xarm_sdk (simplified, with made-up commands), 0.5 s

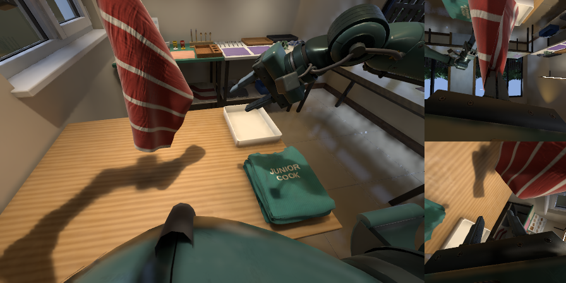R 430 -148 1118, 48 54 -69, 31 63 71, 50. L 484 82 1318, 16 -88 -45, 98 9 18, 2. Base. Head -10 46. Camera 109 -14 1316, 68 -12 -72, -17 -99 0
right.set_servo_cartesian([430.0, -148.1, 1118.1, 134.4, 7.6, 145.9])
right.set_gripper_position(386)
left.set_servo_cartesian([483.5, 82.4, 1318.1, 158.0, 61.2, 75.5])
left.set_gripper_position(15)
base.move(0.0, 0.0, 0.0)
head.move(-9.9, 46.1)

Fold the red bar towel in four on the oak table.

left.set_servo_cartesian([483.8, 82.4, 1318.4, 157.8, 61.2, 75.4])
left.set_gripper_position(7)
base.move(0.0, -0.1, 0.0)
